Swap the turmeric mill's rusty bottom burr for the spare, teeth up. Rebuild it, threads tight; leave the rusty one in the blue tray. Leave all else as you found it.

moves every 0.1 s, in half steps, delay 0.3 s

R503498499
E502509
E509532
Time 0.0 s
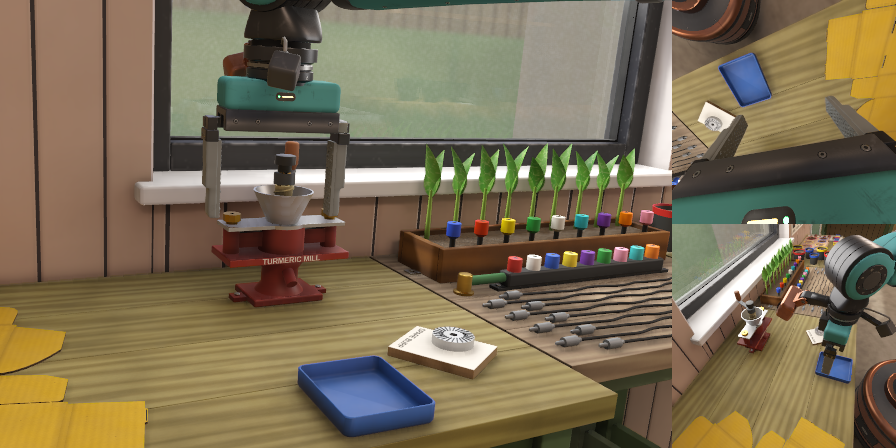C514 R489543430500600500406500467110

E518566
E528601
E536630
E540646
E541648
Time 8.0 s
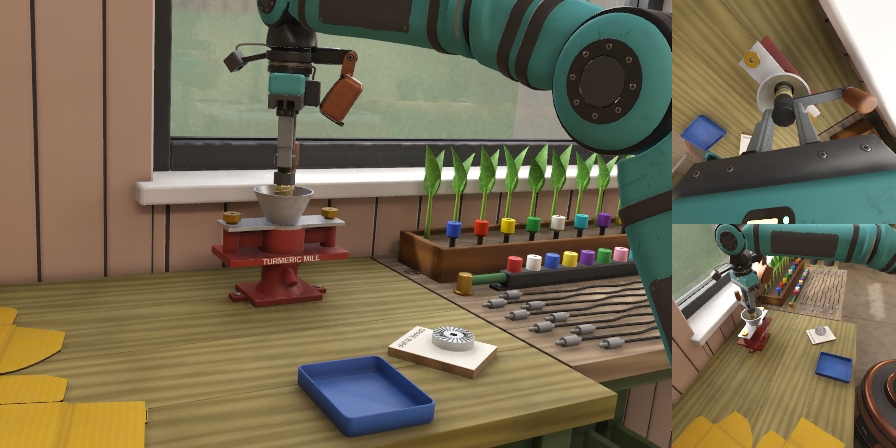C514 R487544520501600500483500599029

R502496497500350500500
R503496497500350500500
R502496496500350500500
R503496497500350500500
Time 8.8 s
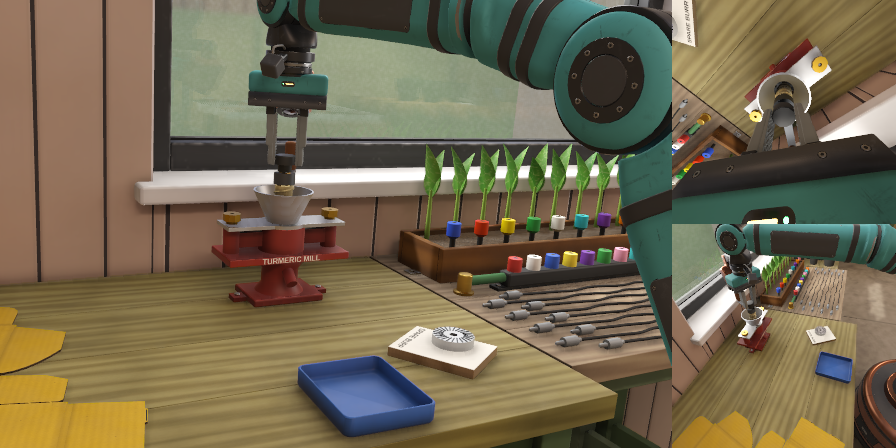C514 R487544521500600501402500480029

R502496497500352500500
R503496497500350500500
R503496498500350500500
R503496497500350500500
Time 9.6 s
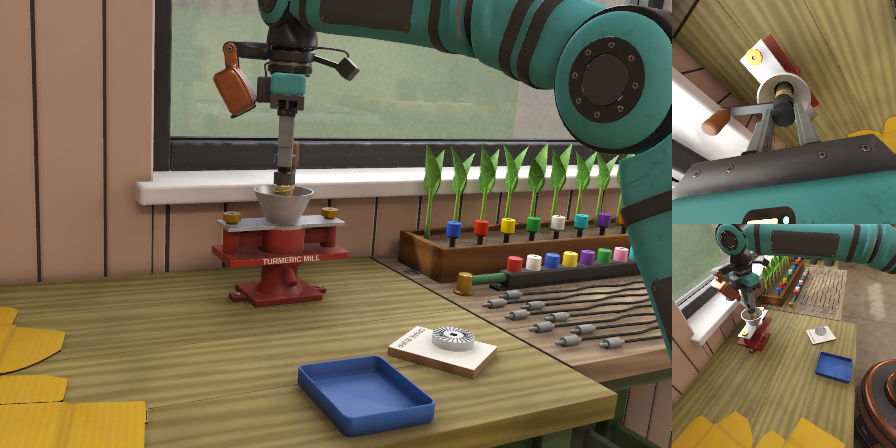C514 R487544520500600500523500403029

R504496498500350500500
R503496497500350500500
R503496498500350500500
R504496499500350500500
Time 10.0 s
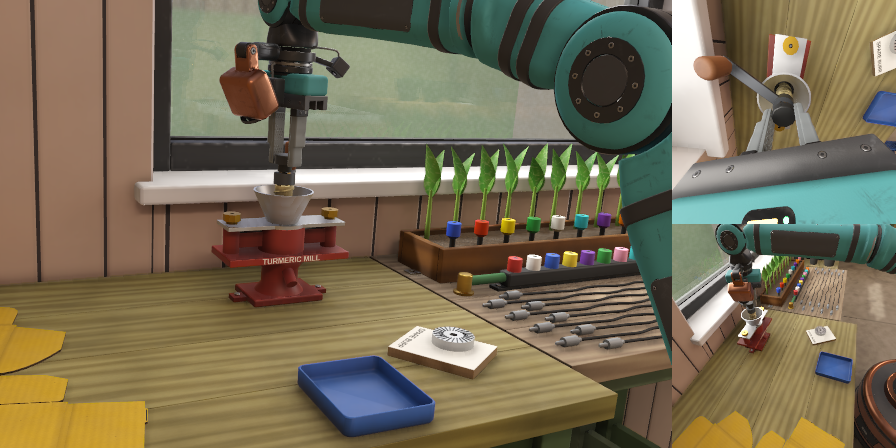C514 R487544520500600500586500449029

R502496498500374500500
R502496498500418500500
R502496499500460500500
hold
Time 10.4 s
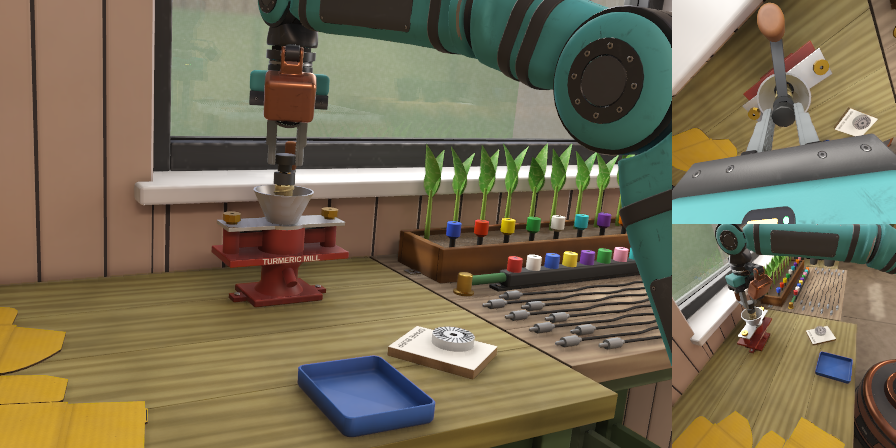C514 R487544520500600500597500525029

hold
hold
R503496499500500500512
hold
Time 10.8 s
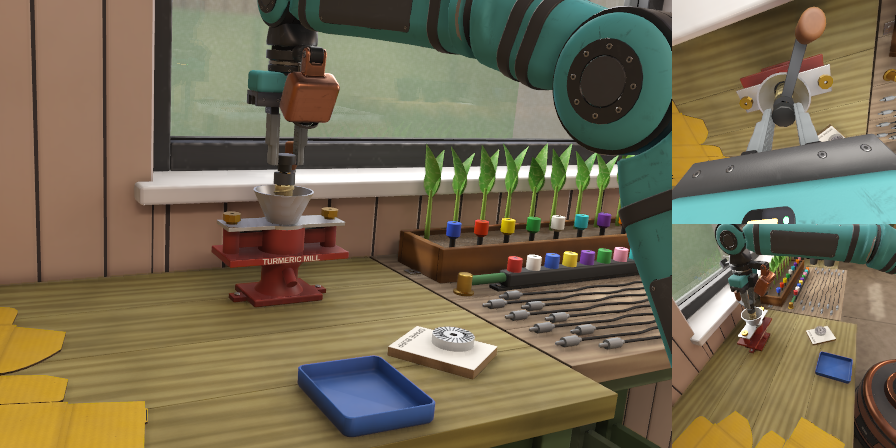C514 R487544520500600500591500542029

hold
hold
R503498499500508500500
R503498499500544500500
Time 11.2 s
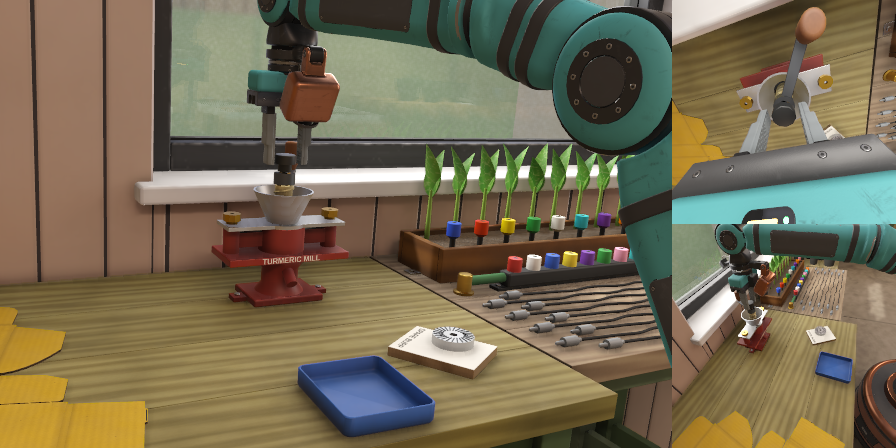C514 R487544520500600499591500542041

R503498499500588500500
R503498499500626500500
R502496499500644500500
R502496498500648500500
R502496498500650500500
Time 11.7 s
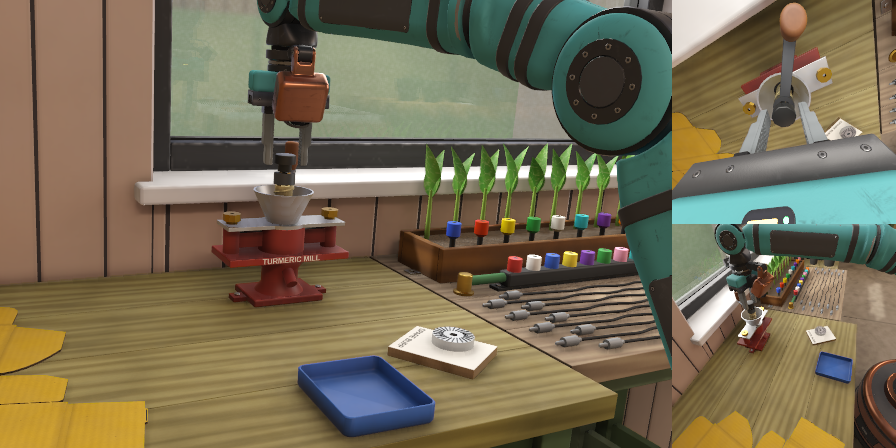C514 R487544520500600499600500508041

R502498499501650502500
R502498499501650502500
R504496499501650502500
R504496498500650500500
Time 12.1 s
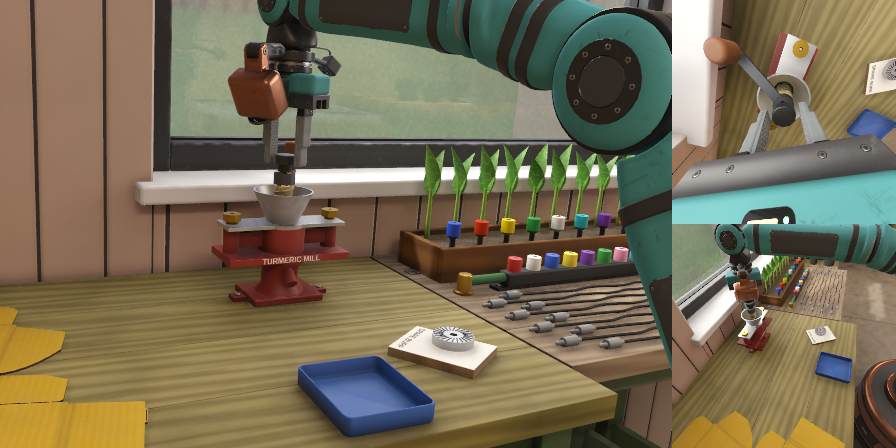C514 R487544520500600499576500434041

R504496497500650500500
R502498499500650500500
R502498498500650500500
R502496500500652500500
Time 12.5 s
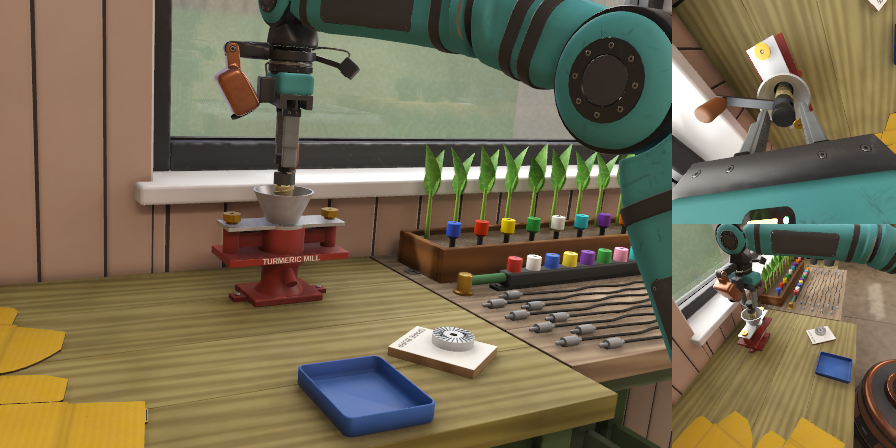C514 R487544520500600500505500400041

R502496499500652500500
R502496499500652500500
R503498497500650500500
R504498498501650498500
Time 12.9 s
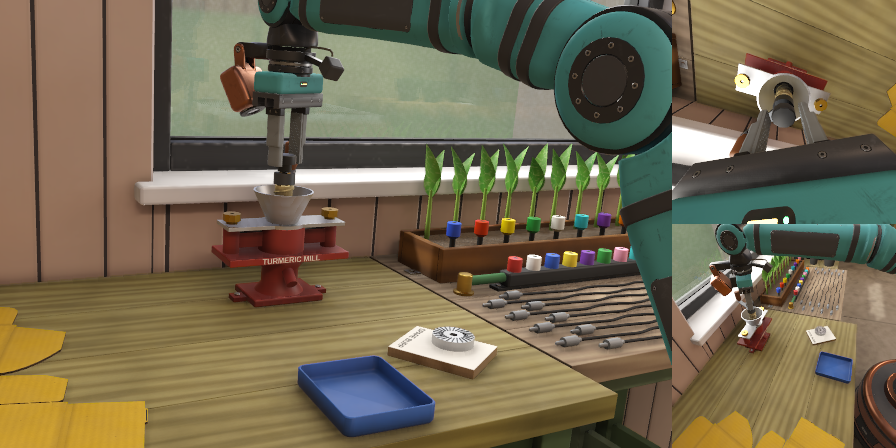C514 R487544520500600500431500428041

R503496497501650498500
R502496498500650498500
R502496498500650500500
R502498500500650500500
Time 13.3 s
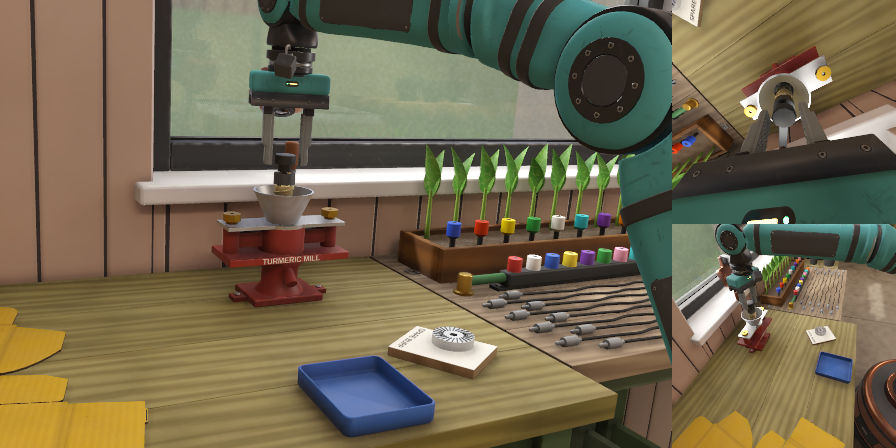C514 R487544520500600500400500500041

R502498499500650500500
R502498499500650500500
R501496499500650500500
R504496498500650500500
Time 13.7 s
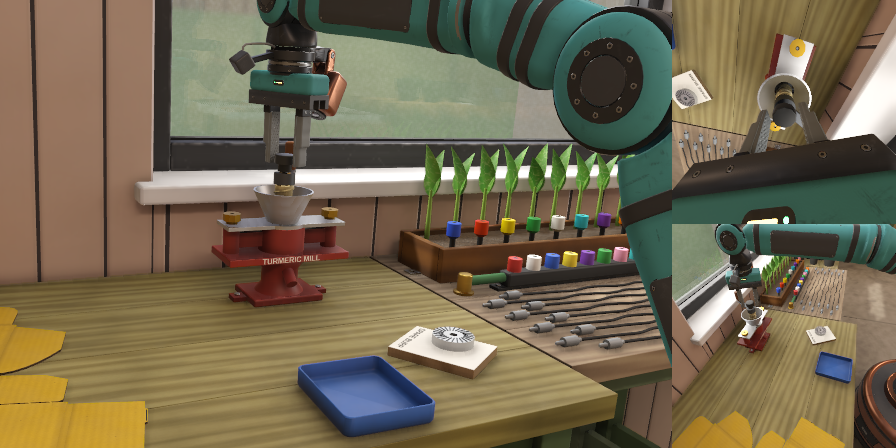C514 R487544520500600500431500572041

R503496499500652500500
R504498499500644500500
R502498500500606500500
R502498500500562500500
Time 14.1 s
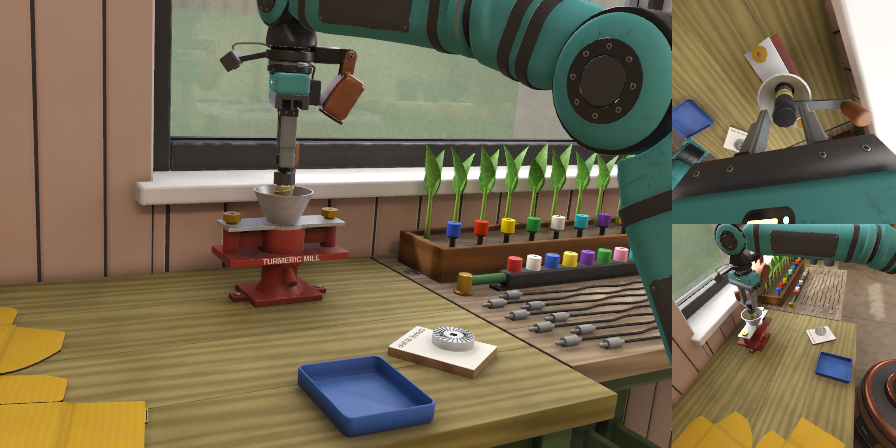C514 R487544520500600500504500600041

hold
hold
R503496498
hold
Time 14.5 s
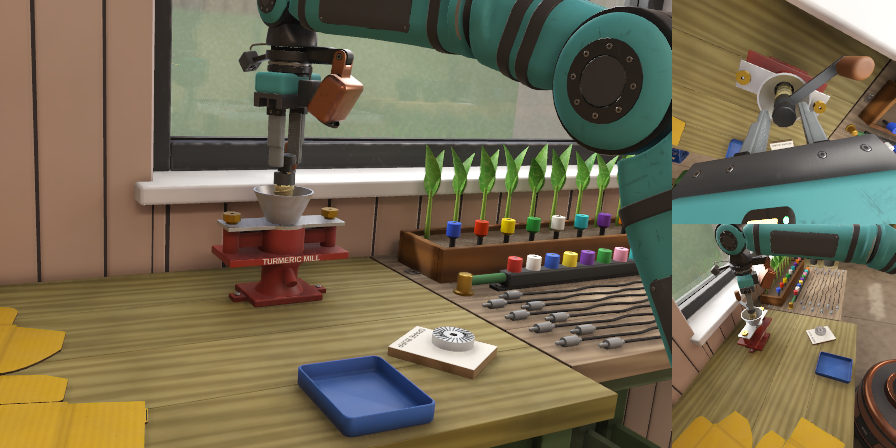C514 R487544520500600500549500587041

R503496498500500500460
hold
hold
hold
R502496499500474500500
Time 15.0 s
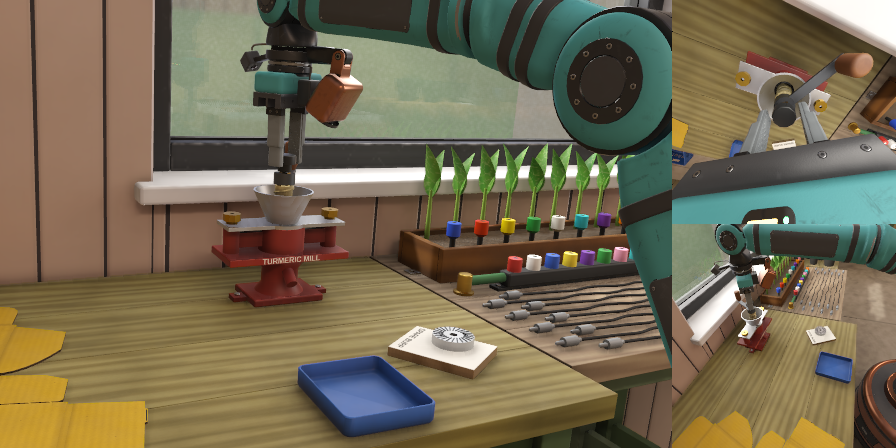C514 R487544520500600500549500587030

R502496499500432500500
R502496499500390500500
R501496497500364500500
R501496498500354500500
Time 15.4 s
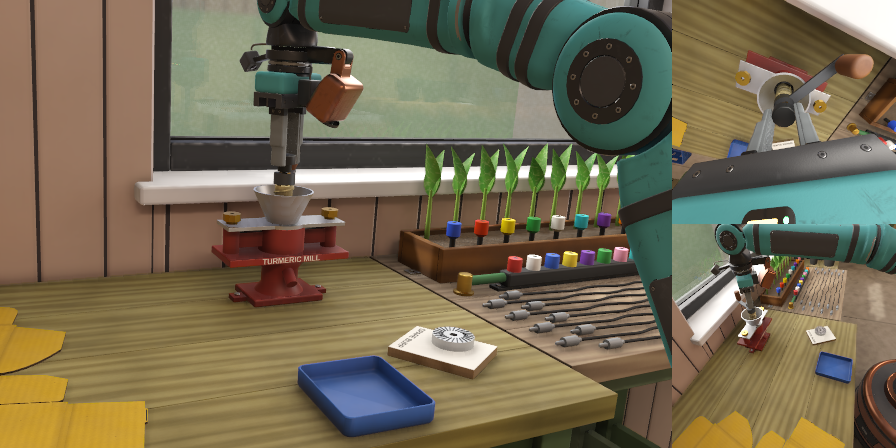C514 R487544520500600500540500592029

R502496498500350500500
R502496498500350500500
R503496499500350500500
R502496497500350500500
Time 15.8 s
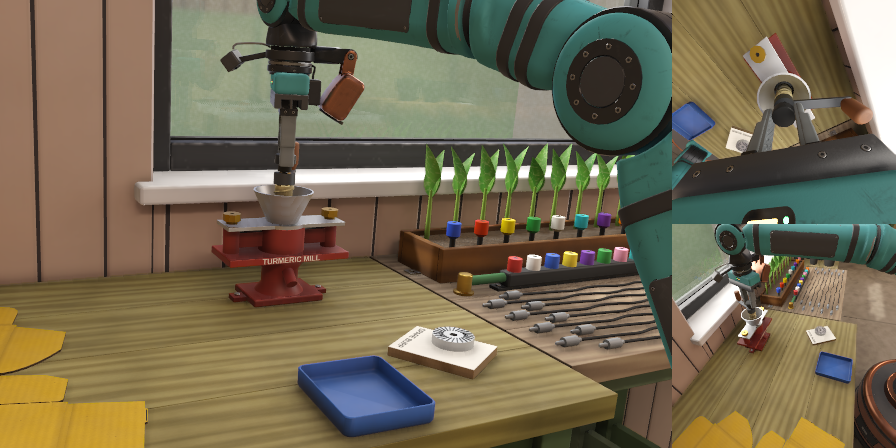C514 R487544520501600500467500594029

R503496497500350500500
R503494498500348500500
R503494497500348500500
R501494498500348500500
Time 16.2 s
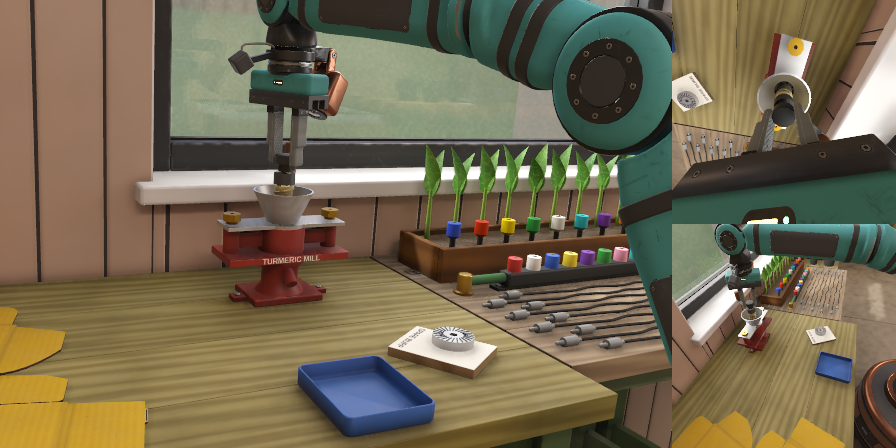C514 R487544521501600500409500542029

R502494498500350500500
R503494496500350500500
R503494497500350500500
R502494497500350500500
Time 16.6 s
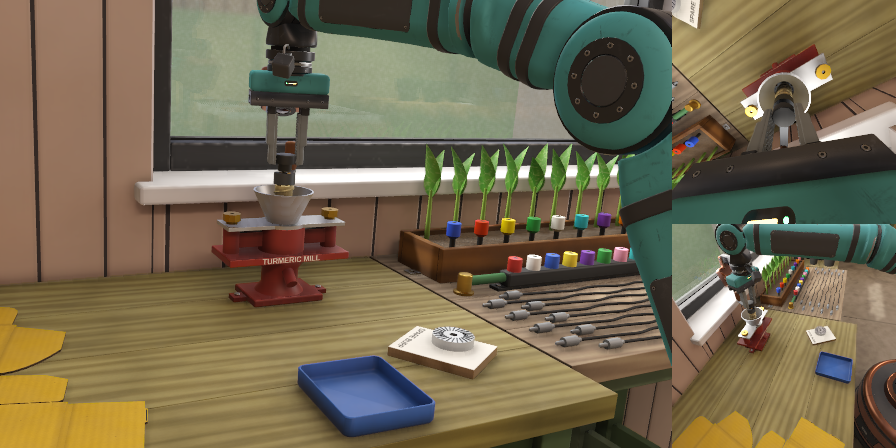C514 R487544521500600501407501463029

R503494497500350500500
R503494498500350500500
R503494497500348500500
R504494497500348500500
